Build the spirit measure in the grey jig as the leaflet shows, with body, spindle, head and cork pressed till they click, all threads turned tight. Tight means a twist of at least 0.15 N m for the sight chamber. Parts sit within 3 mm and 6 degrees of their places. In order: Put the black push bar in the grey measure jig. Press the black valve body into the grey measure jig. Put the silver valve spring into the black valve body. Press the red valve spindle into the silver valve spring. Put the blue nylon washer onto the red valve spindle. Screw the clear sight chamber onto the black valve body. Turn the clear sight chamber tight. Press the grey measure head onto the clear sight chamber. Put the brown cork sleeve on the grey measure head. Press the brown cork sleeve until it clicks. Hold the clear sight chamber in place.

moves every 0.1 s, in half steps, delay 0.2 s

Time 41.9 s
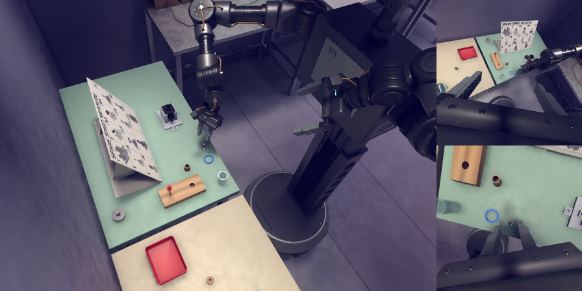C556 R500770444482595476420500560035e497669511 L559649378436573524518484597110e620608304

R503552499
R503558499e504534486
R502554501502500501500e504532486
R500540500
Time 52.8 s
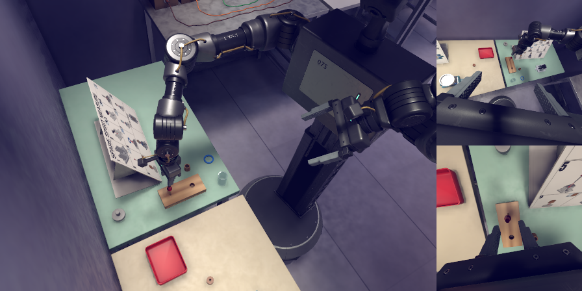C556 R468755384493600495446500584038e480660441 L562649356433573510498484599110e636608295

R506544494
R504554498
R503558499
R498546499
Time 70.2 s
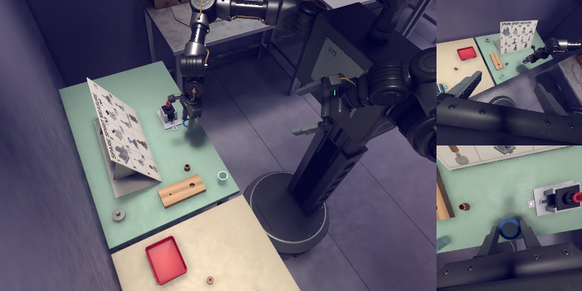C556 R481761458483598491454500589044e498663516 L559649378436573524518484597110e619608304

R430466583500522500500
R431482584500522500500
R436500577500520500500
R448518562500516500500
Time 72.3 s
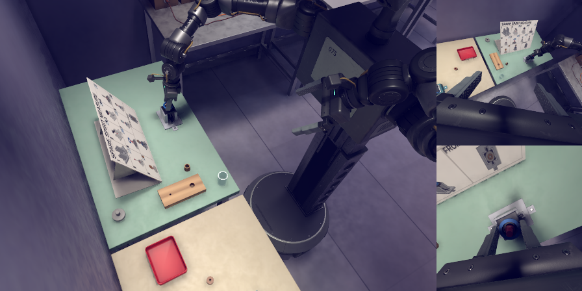C556 R458769485481598495477500597044e502666529 L559649378436573524518484597110e619608303

hold
hold
hold
R500500500500500500512
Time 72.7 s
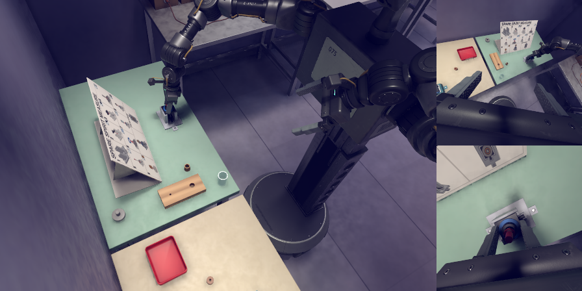C556 R458773485481598495477500597044e502668528 L559649378436573524518484597110e619608303

hold
hold
hold
hold
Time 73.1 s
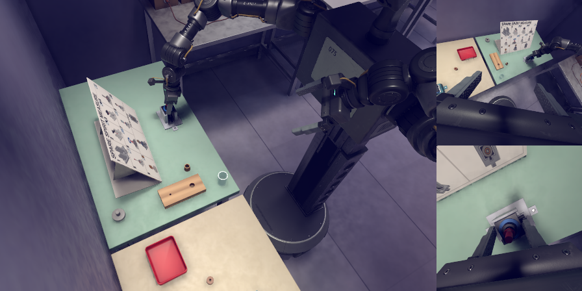C556 R458773485481598495477500597056e502668528 L559649378436573524518484597110e619608303

hold
R500484500
R500464500
R501434498e502456516
R507418493499500497507
R518424476499496497500
R534446455500492496500
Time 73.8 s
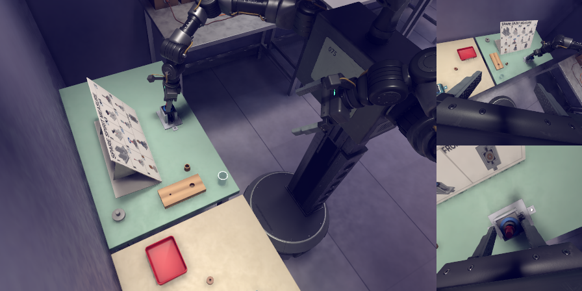C556 R458767485481598495477500597056e502664530 L558649378436573524518484597110e619608303

R552478431503488495500
R561500413502486494500
R570516407502484494500
R569518404502482494500e479508426
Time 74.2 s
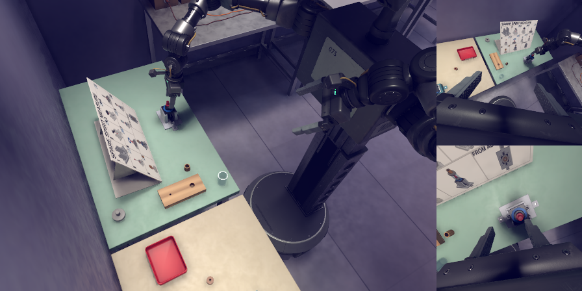C556 R464755477483598495473500596063e501658529 L559649378436573524518484597110e619608304

R572516404503482492500e480506418
R572516404503482492500e482508414
R571516405503484495500
R571518405503484495500
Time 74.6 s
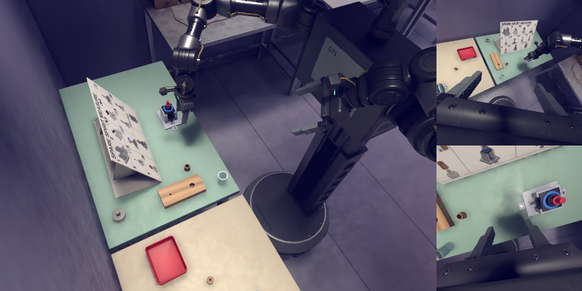C556 R478758459488599495461500592063e497659515 L558649378436573524518484597110e619607303

R571514405503484495500
R571518405502482494500
R571516405502482494500
R571518405504482493500e513516396
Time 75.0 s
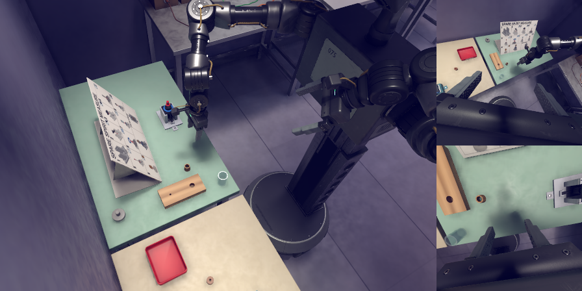C556 R492761440492600496451500587063e495663496 L559649378436573524518484597110e620608304

R572516404503484495500e520516389
R570516407503484495500e526512390
R568516410503484495500e531518396
R562514416503484495500
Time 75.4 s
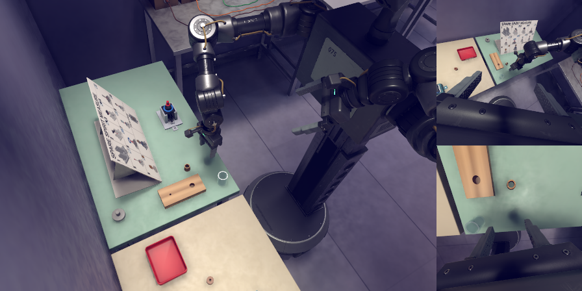C556 R507765421496600497441500581063e498666475 L559649378436573524518484597110e619608304

R549510436502488497500
R532506459501492498500
R516502479
hold
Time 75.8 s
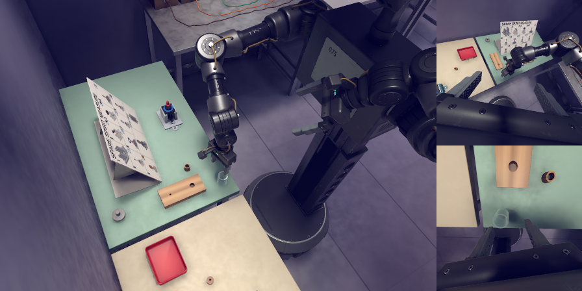C556 R519768405500600500433500574063e504670457 L559649378436573524518484597110e619608304

hold
hold
hold
R501512498
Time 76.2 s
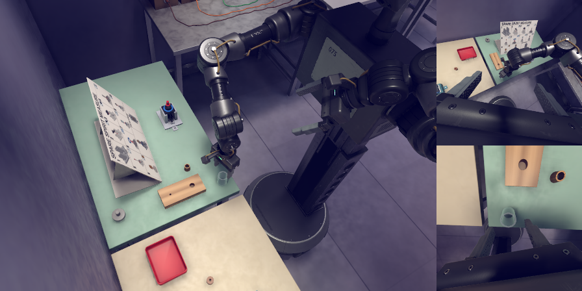C556 R521768402500600500432500573063e506670454 L559649378436573524518484597110e619608304

R502526497
R504544498
R501554498
R500556500
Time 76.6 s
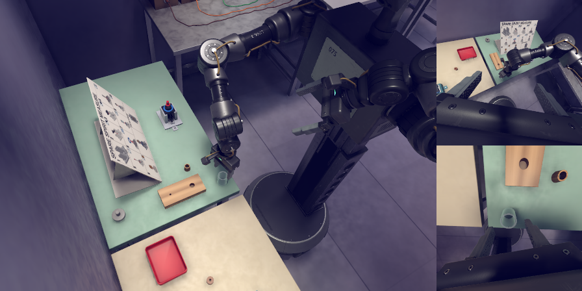C556 R521770402500600500432500573063e506672453 L559649378436573524518484597110e619608304

R500548500
R502532501
R502520501
hold
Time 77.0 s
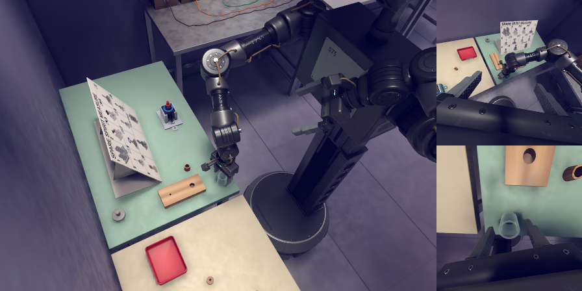C556 R521781402500600500432500573063e508679452 L559649378436573524518484597110e619608304

hold
hold
R498500499500500500460
R498500499500500500460
R500500500500500500460
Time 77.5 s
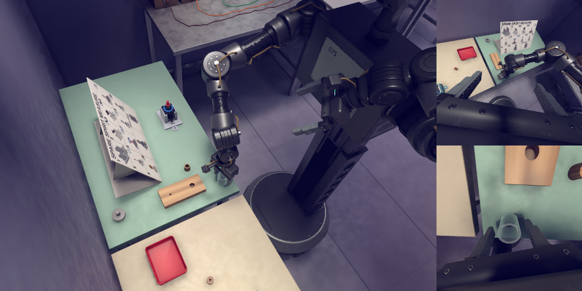C556 R522783402500600500432500573063e509681452 L559649378436573524518484597110e619608304

R502498501500500500460
R502498501500500500460
R500500500500500500490
R499498502500500500490
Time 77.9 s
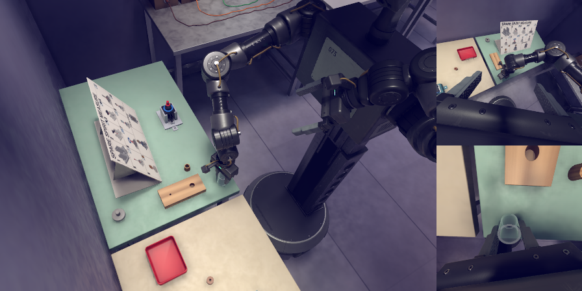C556 R522783402500600500432500573040e509681452 L559649378436573524518484597110e619608304

R498486503500500500490
R495470508
R482456524500506500500
R469448544500510500500
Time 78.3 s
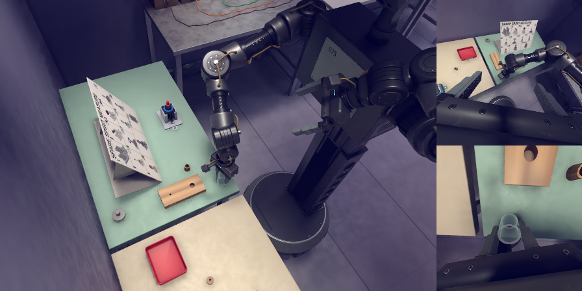C556 R521782402500600500432500573040e509681452 L559649378436573524518484597110e619608304

R450450566500516500500
R438460584501520498500e462460585
R432466594501522498500
R431466596500522500500
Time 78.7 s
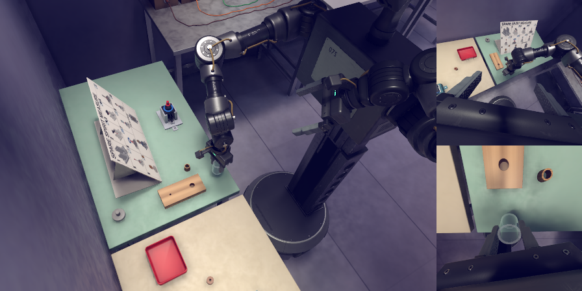C556 R514772411499600500438500579040e503674461 L559649378436573524518484597110e619608303

R434466595500522500500
R433466592500522500500
R433466592501522498500
R432466594500522500500
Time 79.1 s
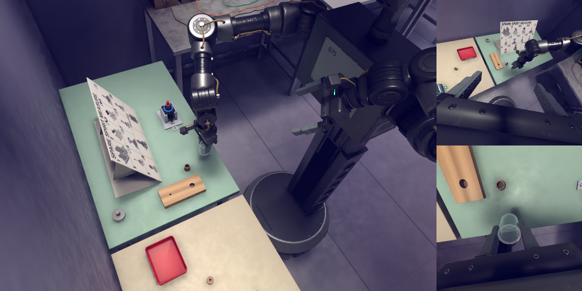C556 R500766430500600500451500587040e497667481 L558649378436573524518484597110e619608303

R431466596500522500500
R432468594500522500500e503468580
R432466594500522500500
R433466592502522501500
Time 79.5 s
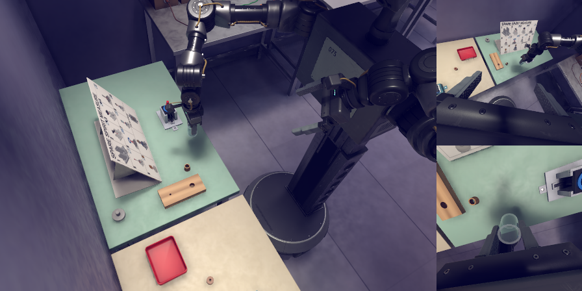C556 R486759449500600499464501593040e495662500 L559649378436573524518484597110e619608303

R434466591502522501500
R431466591502522501500
R433470592500522500500
R436474587500522500500
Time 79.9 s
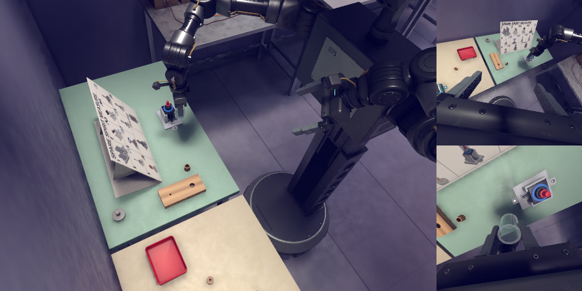C556 R473752467500600500479500598040e497657515 L559649378436573524518484597110e619608304

R448490573500518500500
R461506553502512501500
R479518529502506501500
R491520511
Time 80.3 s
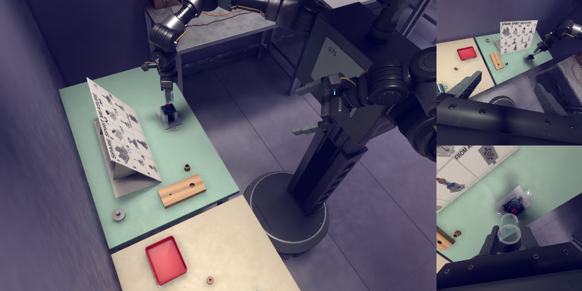C556 R461749483500600499493501600040e499655523 L559649378436573524518484597110e619608304

R499516502
hold
hold
hold
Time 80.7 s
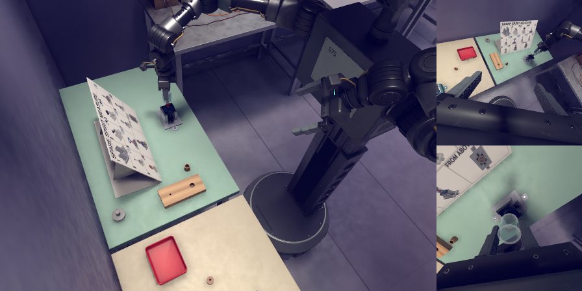C556 R459752486500600500494500600040e499657523 L558649378436573524518484597110e619608304

R501504498
R501510498
R501522498
R502532501
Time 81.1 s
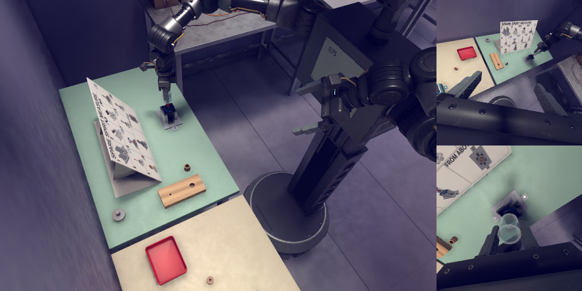C556 R459753486500600500494500600040e499657523 L559649378436573524518484597110e619608304

R502540501
R500540500
R500532500
R500524500
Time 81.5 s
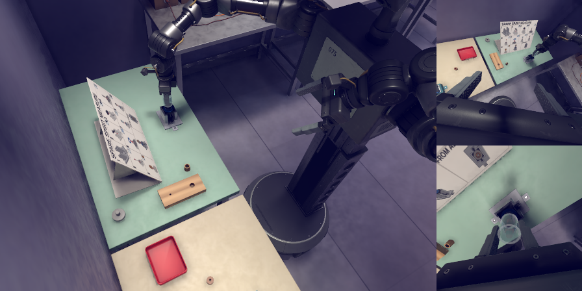C556 R459759486500600500494500600040e499660522 L559649378436573524518484597110e619608304

R500516500
R500512500e497502493
hold
hold
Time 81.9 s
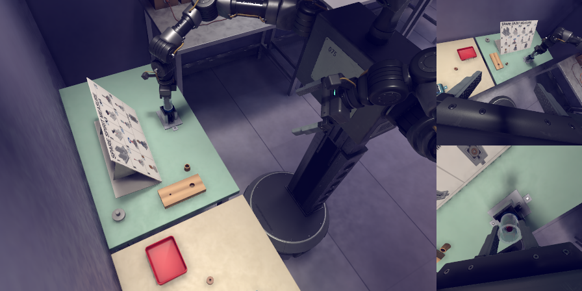C556 R459764486500600500494500600040e499664521 L559649378436573524518484597110e619608304

hold
hold
R503504499500542500500
R503504499500584500500
R503504499498608499500
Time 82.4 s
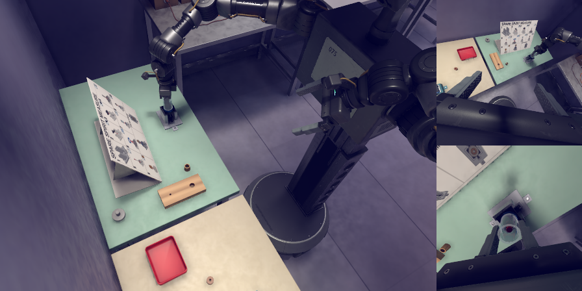C556 R459764486500600500495500600040e499663520 L559649378436573524518484597110e619608304

R501504498498610499500
R501504498500610500500
R501504498500612500500e502516501
R501504498498612499500
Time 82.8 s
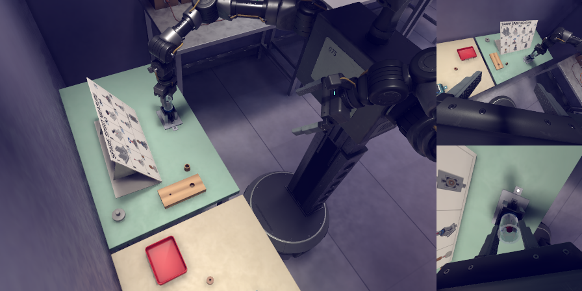C556 R459764486500600500555500584040e499667522 L559649378436573524518484597110e619608303

R501504498498612499500
R501504498500610500500
R501504498500610500500
R500504500498610499500
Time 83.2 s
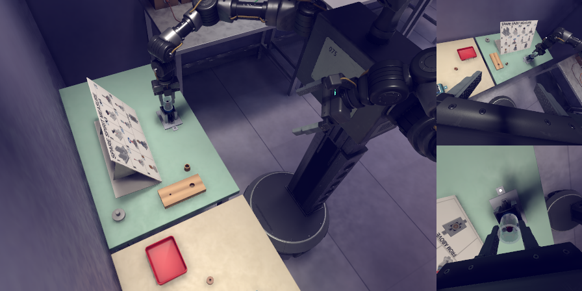C556 R459764486500600500597500523040e500670522 L559649378436573524518484597110e619608303

R500504500498610499500
R500504500500610500500e503512502
R501504498500610500500
R500504500500610500500e500500500
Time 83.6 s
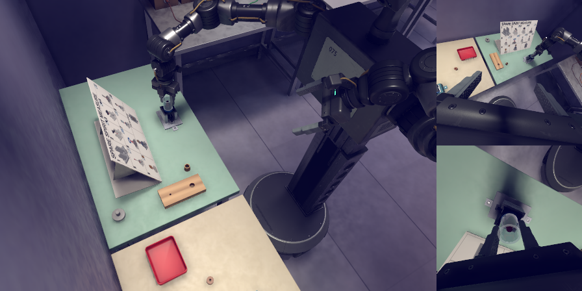C556 R459764486500600500587500450040e501674523 L559649378436573524518484597110e619608303

R500504500500612500500
R500504500500610500500
R500504500500604500512
R500504500500568500500
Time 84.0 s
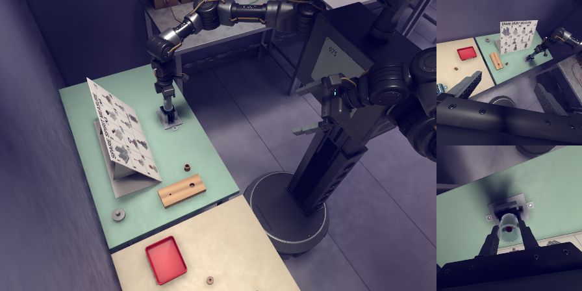C556 R459764486500600500529500404040e501674523 L559649378436573524518484597110e619608304

R500504500500530500500
hold
R500498500500494500500
R500498500500456500500
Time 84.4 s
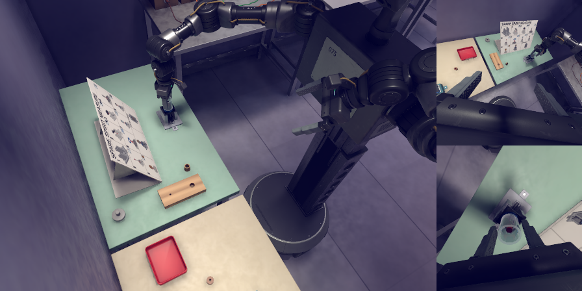C556 R459765486500600500480500402052e502677523 L559649378436573524518484597110e619608304

R500498500499416502500e496484502
R501500498499392502500
R500498500500388500500
R500500500501388498500
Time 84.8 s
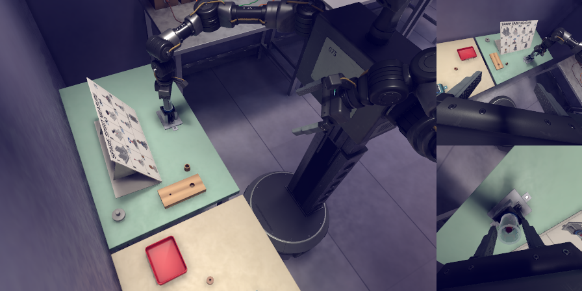C556 R459765486500600500507500400052e501676523 L559649378436573524518484597110e619608304

R498498499500386500500
R500500500500386500500e497480498
R502500501500386500500
R502500501500386500500
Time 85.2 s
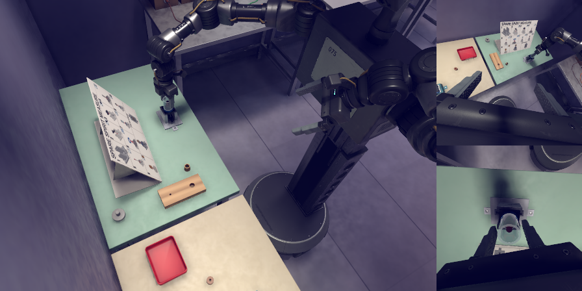C556 R459765485500600500575500434052e501673523 L559649378436573524518484597110e619608304

R500500500500388500500
R500498500500386500500
R501500498500386500500e495476492
R500500500500388500500
